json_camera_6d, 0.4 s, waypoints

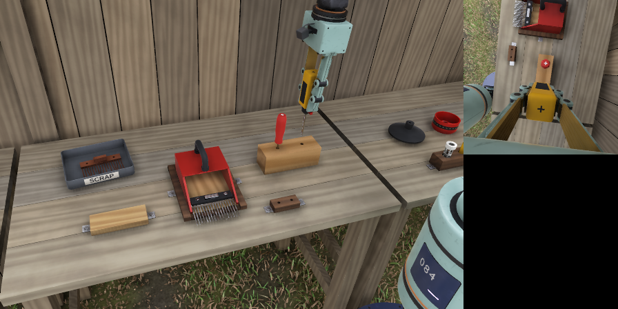R 228 -162 1174, -10 81 58, -30 -58 76, 41. Base. Camera 825, 3 -79 -61
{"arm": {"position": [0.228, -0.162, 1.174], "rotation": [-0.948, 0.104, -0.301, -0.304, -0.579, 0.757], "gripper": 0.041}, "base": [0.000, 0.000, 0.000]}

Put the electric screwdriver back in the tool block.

{"arm": {"position": [0.231, -0.128, 1.212], "rotation": [-0.949, 0.121, -0.290, -0.303, -0.591, 0.747], "gripper": 0.031}, "base": [0.000, 0.000, 0.000]}
